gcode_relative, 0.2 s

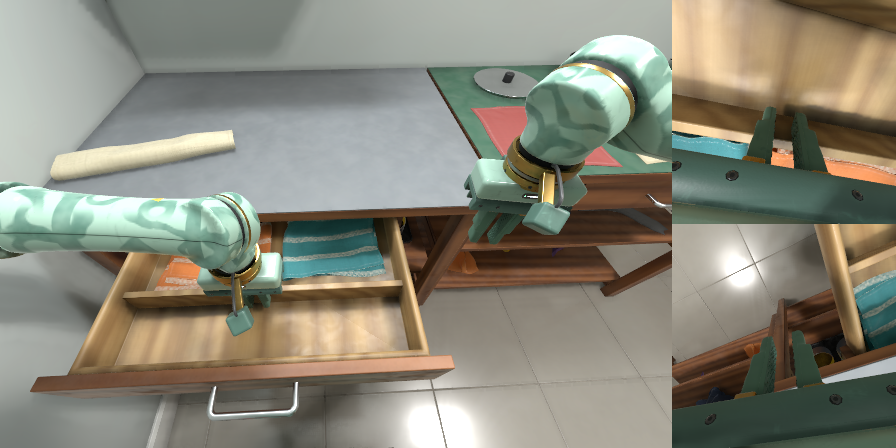R 465 -243 831, 0 0 -100, 18 98 0, 18. L 431 125 704, -1 1 -100, 1 100 1, 18. Base. Head -3 52. Camera 242 -4 1158, 61 -3 -79, -5 -100 0

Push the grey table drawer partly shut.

T2 G91 G1 X14.3 Y-0.6 Z0.0 A0.0 B0.0 C0.0 S18.3
